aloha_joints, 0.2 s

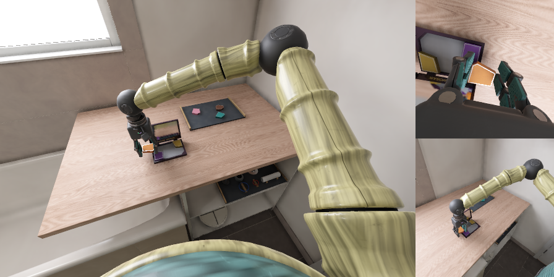R joints 111 8 66 98 109 68 73, 662 175 61, 0 0 -100, -14 99 0, 52. Torso joints 548. Camera 132 -13 601, 71 -10 -69, -14 -99 0
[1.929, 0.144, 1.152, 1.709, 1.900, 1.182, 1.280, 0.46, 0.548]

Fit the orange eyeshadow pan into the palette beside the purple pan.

[1.929, 0.191, 1.133, 1.719, 1.891, 1.183, 1.241, 0.38, 0.548]
